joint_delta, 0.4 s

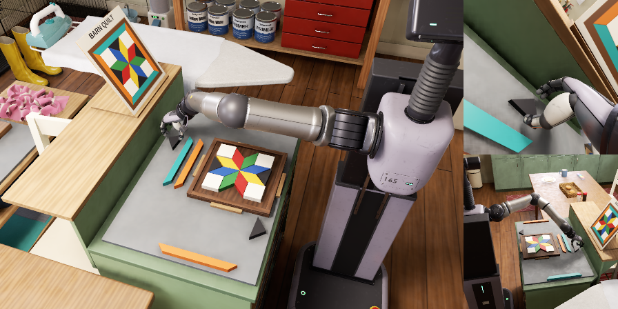R joints 128 68 -91 79 -71 37 109, -57 -710 899, 0 0 -100, -16 -99 0, 45, tips 13 10 104, 20 68 105, 5 68 105, -8 34 56. Torso joints 798. Base. Camera 870 -234 1846, -67 -19 -71, -27 96 0

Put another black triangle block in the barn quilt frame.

R502520526486515477474499t500500500i500499500m500500500r500499499 B500500500
